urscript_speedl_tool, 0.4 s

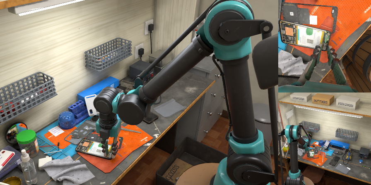R -98 762 757, 0 100 4, 96 1 -29, 19. Camera 795, 1 53 85, 100 -2 0

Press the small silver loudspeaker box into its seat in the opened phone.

speedl(in_tool([0.003, -0.023, -0.015, 0.12, -0.01, 0.00]), a=5)
rq_move(212)
